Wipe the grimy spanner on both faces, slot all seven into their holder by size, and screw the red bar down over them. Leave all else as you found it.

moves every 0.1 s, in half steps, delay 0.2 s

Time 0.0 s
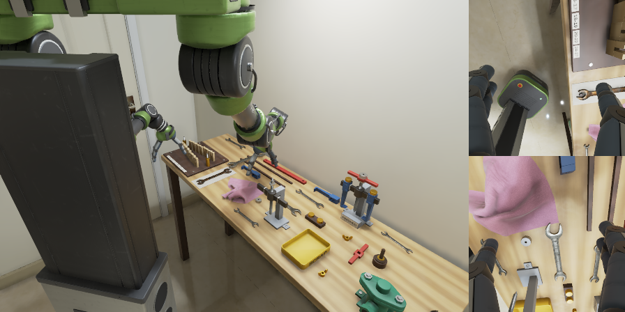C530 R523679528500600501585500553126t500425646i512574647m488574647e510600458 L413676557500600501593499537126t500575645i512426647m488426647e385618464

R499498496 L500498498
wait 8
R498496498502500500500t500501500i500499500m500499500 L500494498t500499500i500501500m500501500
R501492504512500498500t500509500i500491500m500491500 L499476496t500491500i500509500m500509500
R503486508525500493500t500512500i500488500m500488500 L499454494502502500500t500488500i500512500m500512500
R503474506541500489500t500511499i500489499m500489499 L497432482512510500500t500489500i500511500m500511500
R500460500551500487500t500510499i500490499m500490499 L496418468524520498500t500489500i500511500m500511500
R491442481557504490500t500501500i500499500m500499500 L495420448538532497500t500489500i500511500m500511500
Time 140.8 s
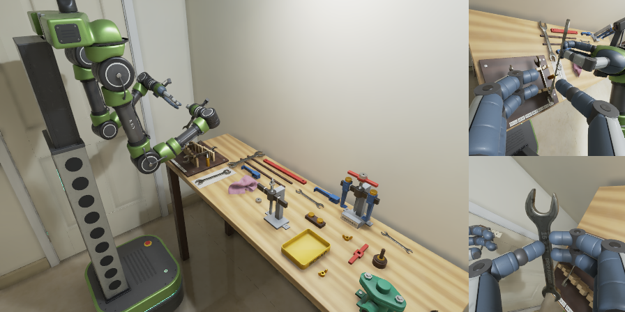C530 R442646614480545587576563485005t500489629i512511631m488511630e399657515 L418636621576559472513445417022t500520646i512481647m488482647e324658597

hold
R498498498
hold
hold
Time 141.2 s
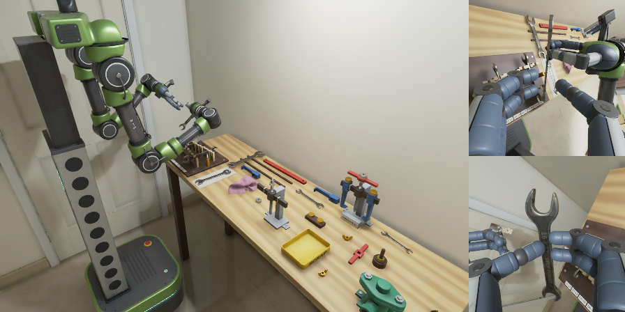C530 R441645614475545586572568485005t500489629i512511631m488511630e400657515 L420636618575558468510442419022t500520646i512481647m488482647e324658597

hold
hold
R498498500 L498500500
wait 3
L509508492
L520520486
L535536480500500498500
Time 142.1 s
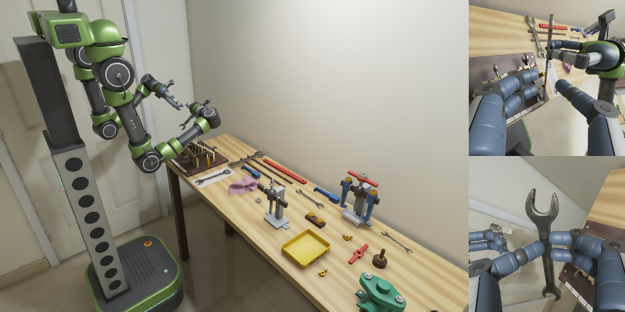C530 R441645614475545586572568485005t500489629i512511631m488511630e400657515 L420636618575558468510442419022t500520646i512481647m488482647e324658597

L546544476
L548544475
L546538476
L539532481
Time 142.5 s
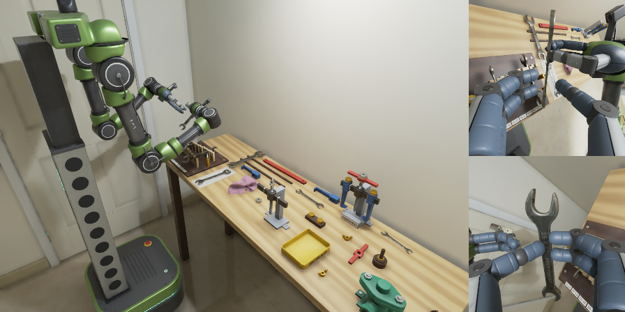C530 R441645614475545586572568485005t500489629i512511631m488511630e400657515 L427643614575557468509442419022t500520646i512481647m488482647e324658596

L534526484
L521516490
hold
hold
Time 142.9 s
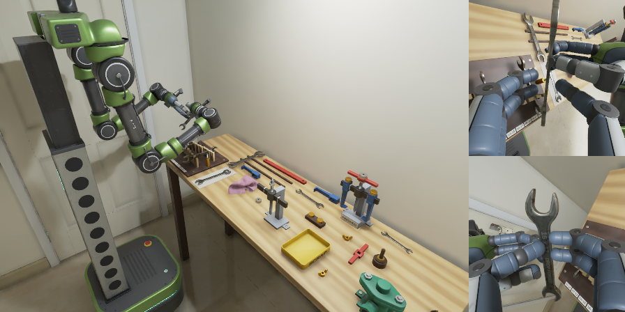C530 R441645614475545586572568485005t500489629i512511631m488511630e400657515 L433647612575557468509442419022t500520646i512481647m488482647e325658597

hold
Lt500495500i500504500m500505500
L499500496i500505500m500506500
Lt500495500i500505500m500506500
Lt500495500i500505500m500506500
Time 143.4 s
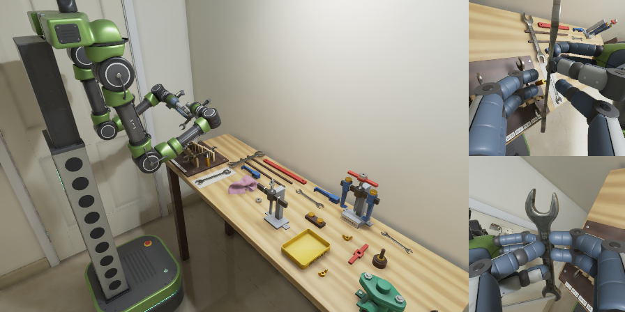C530 R441645614475545586572568485005t500489629i512511631m488511630e400657515 L434648611576557468509442419015t500516646i512483647m488485647e325658597

Lt500495500i500505500m500506500
Lt500495500i500505500m500506500
Lt500495500i500505500m500506500
Lt500499500i500505500m500502499
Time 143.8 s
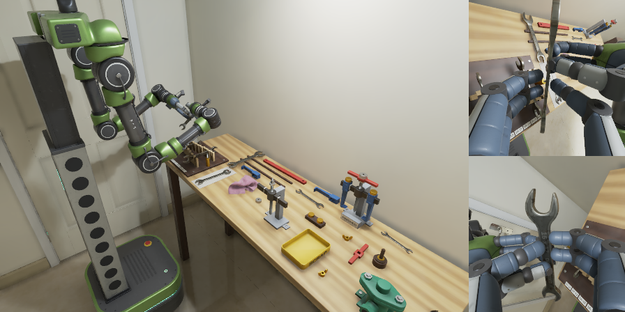C530 R441645614475545586572568485005t500489629i512511631m488511630e400657515 L434648611576557468509442419005t500511646i512488647m488491647e324658597

Li500506500
Lt500487494i500509496m500512495
Lt500475486i500517491m500521490
Lt500467478i500523485m500527485
Lt500469479i500523486
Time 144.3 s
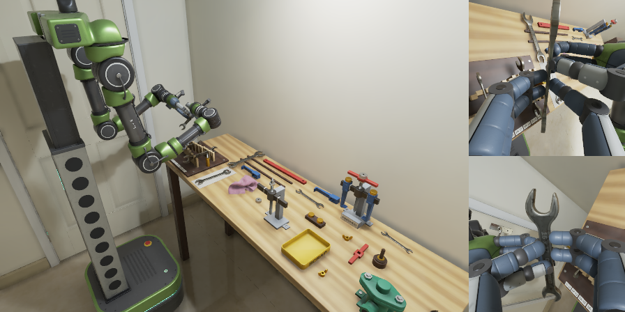C530 R441645614475545586572568485005t500489629i512511631m488511630e400657515 L434648611576557468510442419000t500509645i512493647m488493647e324658597

hold
Lt500470480
hold
hold
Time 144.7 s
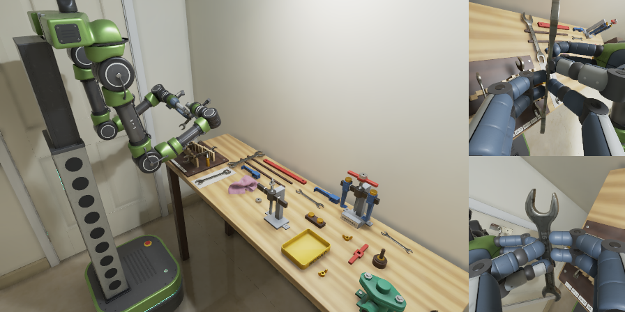C530 R441645614475545586572568485005t500489629i512511630m488511630e400657515 L434648611575557468510442419000t500508645i512493646m488493647e325658597

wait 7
Rt500506496i500496498m500496499
R499498496t500501500i500499500m500499500 L498498498
Rt500498500i500502500m500502500
Rt500497500i500503500m500503500
Rt500496500i500505500m500505500
R497498496t500492500i500507500m500507500
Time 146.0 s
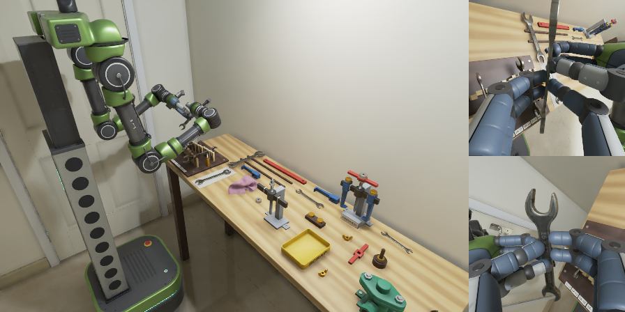C530 R441645614475545586572568485007t500488630i512512630m488512630e400657515 L434648611575557468510442419000t500508644i512493646m488493647e325658597

R498490488i500506500 Lt500471482i500524486m500527485
R500482476
R502472463
R504468455
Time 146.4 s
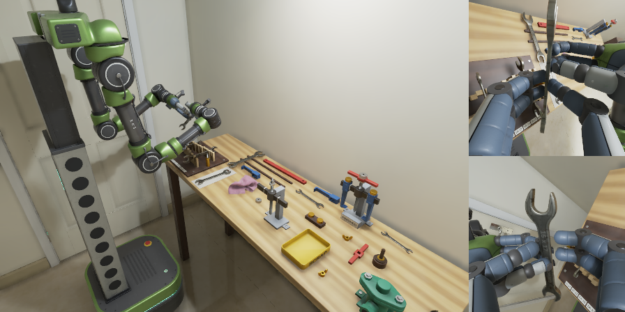C530 R441645613475545586572568485021t500480630i512518630m488518630e400657515 L434648611576557468510442419000t500507644i512493646m488493647e324658597

R504468457
R504474463
R500482476
hold
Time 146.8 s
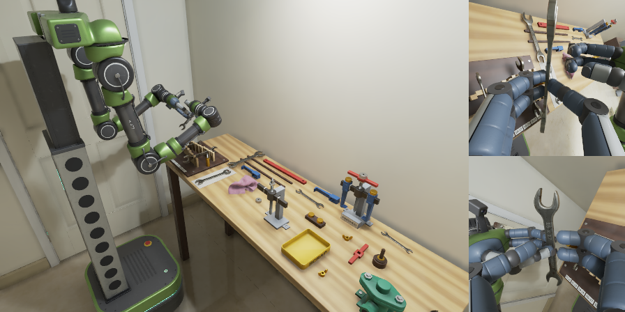C530 R442640606475545586572568485023t500479630i512519630m488519630e399657513 L434648611576557468509442419000t500507644i512493646m488493647e324658597

hold
hold
B500499500
B500491500
R500500498 B500476500
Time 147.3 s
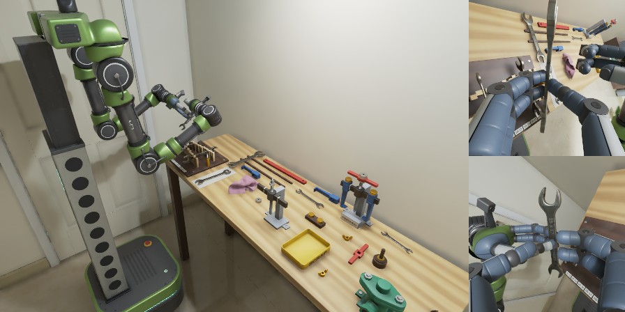C530 R442638604475545586572568485023t500479630i512519630m488519630e399657513 L434648611576557468509442419000t500507644i512493646m488493647e325658597

L501498494500500500500 B500461500
Li500525485m500527484 B501451500
B501448500
B500453500
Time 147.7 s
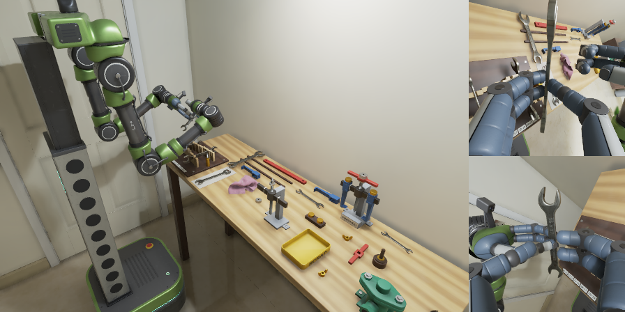C530 R448638596475545586572568485023t500479630i512519630m488519630e408657502 L440648603576557468509442419000t500507644i512493646m488493647e333658586

B500466500
B500484500
hold
hold
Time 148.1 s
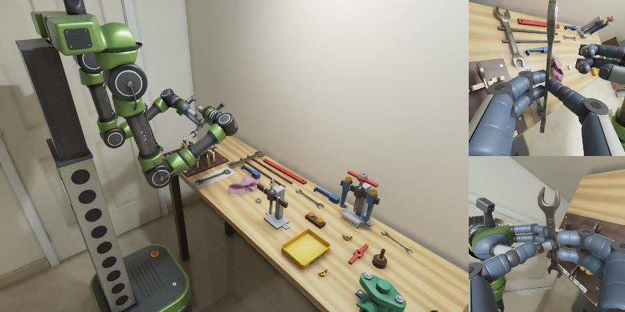C530 R461638579475544586571569486023t500479630i512519630m488519630e417657489 L453648586575558468510443419000t500508644i512493646m488493647e342658573

hold
hold
hold
L505498491
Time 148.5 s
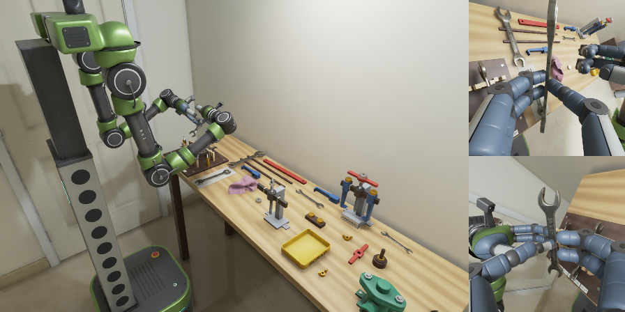C530 R458638582475545586572568485023t500479630i512519630m488519630e416657490 L450648590576557468509441419000t500508644i512493646m488493647e342658574

hold
hold
hold
L496498501
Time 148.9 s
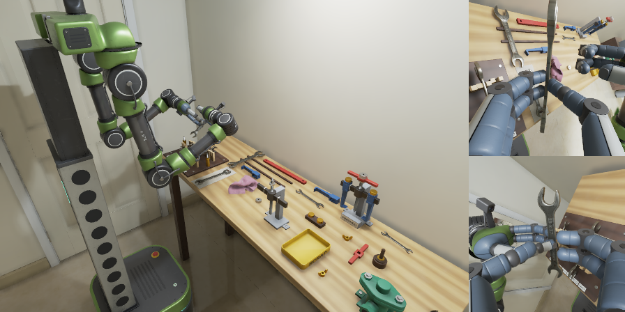C530 R460638580475545586572568485023t500479630i512519630m488519630e416657490 L452648587576557468510442419000t500508644i512493646m488493647e342658574

hold
Lt500472483
L498502500501500504500
L493510505504496511500
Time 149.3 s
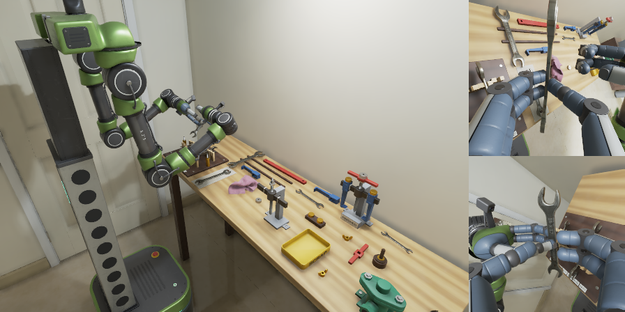C530 R459638581475545586572568485023t500479630i512519630m488519630e416657490 L452648588576557468509442419000t500508644i512493646m488493647e342658574

L486522515508494525500
L480536524515488540500
L475546531519486551500
L471554534521484559500
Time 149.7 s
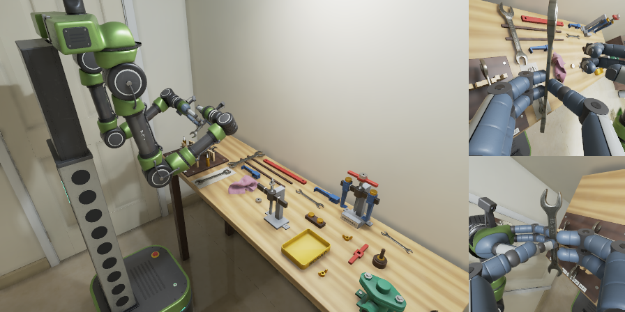C530 R459638581475545586572568485023t500479630i512519630m488519630e416657490 L450652590569567473519447417000t500508644i512493646m488493647e343658575

L470558536521482563500
L470560538522482565500
L470560538524482567500
L472564537524482567500
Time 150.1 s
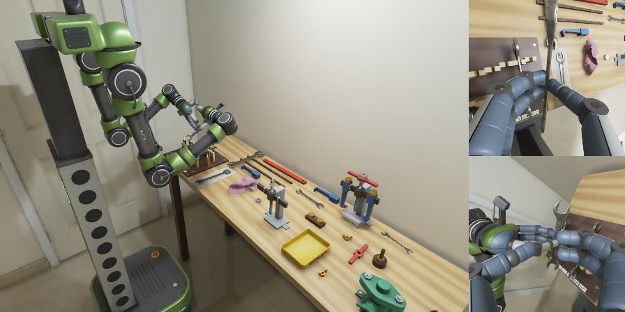C530 R459638581475545586572568485023t500479630i512519630m488519630e416657490 L445662597542590488542469415000t500508644i512493646m488493647e348657578

L472570537523482563500
L475582533520484557500
L478588526516488546500
L484584515511492528500
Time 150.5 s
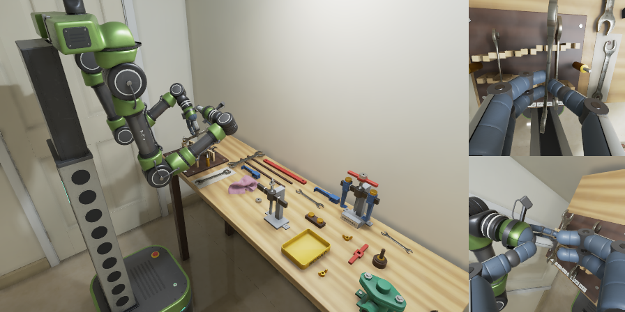C530 R459638581475545586572568485023t500479630i512519630m488519630e416657490 L440675604507600504557499418000t500508644i512493646m488493647e356656581

L493566507
L496540501i500526484
hold
L498504498500500500500
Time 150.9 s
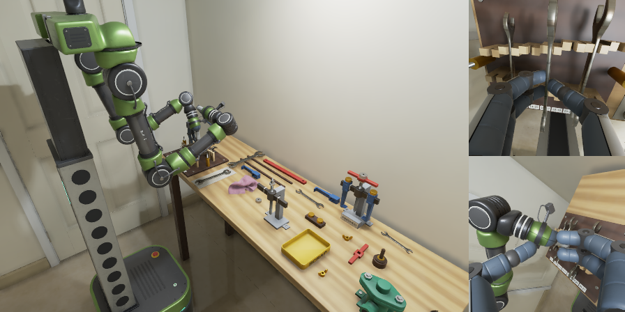C530 R459638581475545586572568485023t500479630i512519630m488519630e416657490 L438687606494599509559511420000t500508644i512493646m488493647e356656580

hold
hold
L498510500500502500500
L498524500500504500500
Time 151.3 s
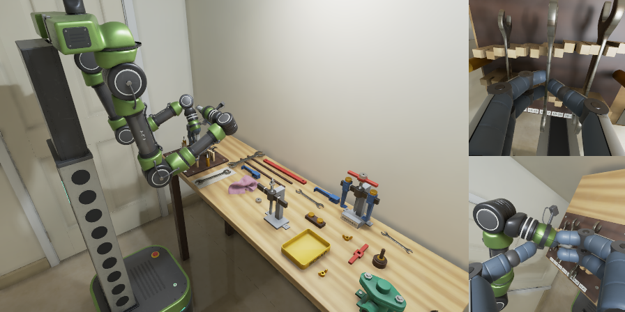C530 R459638581475545586572568485023t500479630i512519630m488519630e416657490 L438688606494599509559511420000t500508644i512493646m488493647e356656580

L498532500
L498532498
L498522498
hold
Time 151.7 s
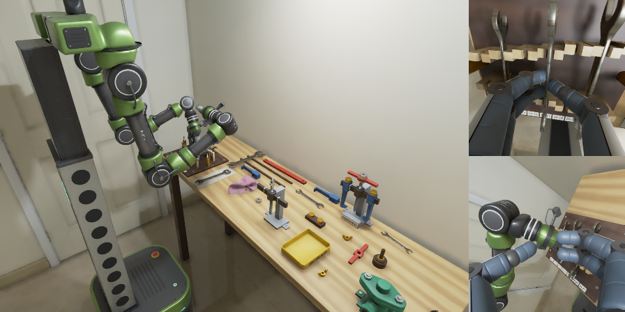C530 R459638581475545586572568485023t500479630i512519630m488519630e416657490 L438693606494599509558511419000t500508644i512493646m488493647e355656580

hold
hold
R516508489496508503500 L500496500t500479489i500520489m500522489
R537518477493518507500 Lt500492497i500507497m500508497
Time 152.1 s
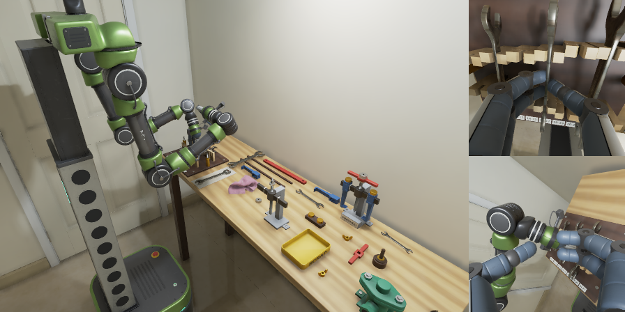C530 R459638581475545586572568485023t500479630i512519630m488519630e416657490 L438694606494599509558511419000t500508644i512493646m488493647e355656579

R562530461488530514500 Lt500501500i500499500m500499500
R580538449483538519500 Lt500502500i500498500m500498500
R597544442481544520500 Lt500503499i500497499m500497499
R605548439480548522500 L498494498t500503499i500496499m500496499
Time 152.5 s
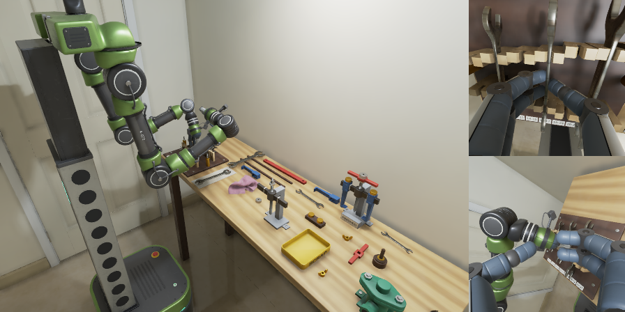C530 R467642577482547586566571475023t500479630i512519630m488519630e415657488 L438694606494599509558511419002t500510645i512491647m488492648e355656579

R608550436478550522500 L498478498t500507500i500494500m500492500
R608552436478550522500 L498460500t500505501m500494500
R608552436478550522500 L498436500
R609550438478550522500 L498422500
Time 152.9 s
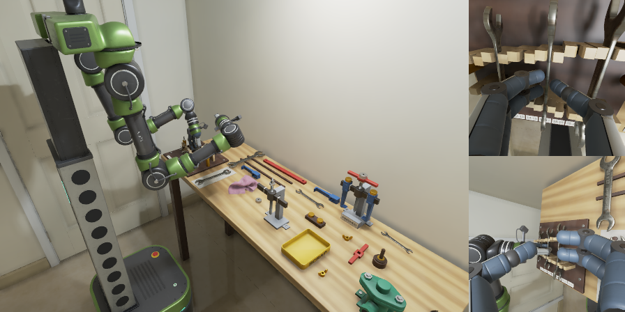C530 R487652565501558582542574447023t500479630i512519630m488519630e415657486 L438691606494599509558511419014t500516645i512486646m488485647e356656580

R609550438478550522500 L498424498
R611550438478550522500 L498436498
R611550438478552522500 L498460498
R611550438477552520500
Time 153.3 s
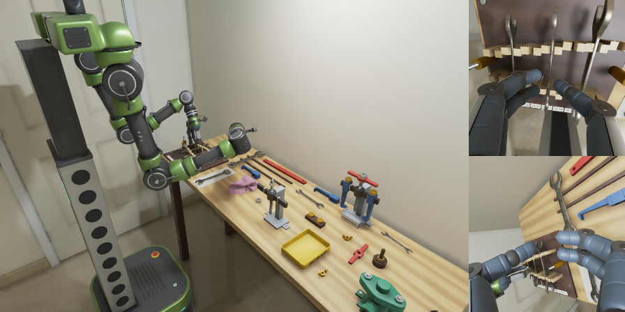C530 R507661554514569571514570430023t500479630i512519630m488519630e419657486 L438679606494599509558511419016t500517645i512484646m488484647e359655581

R609550438477552520500
R609550438477550520500 L498498500
R611550440478550522500
R611548440478550522500
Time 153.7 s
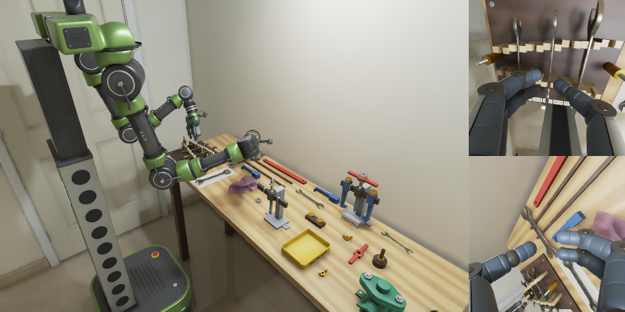C530 R526670543523579556483560422023t500479630i512519630m488519630e426656486 L438677606494599509558511419016t500517645i512484646m488484647e360655582

R613548439478552522500
R611548440478552522500
R611550440477550520500
R612550442477550520500
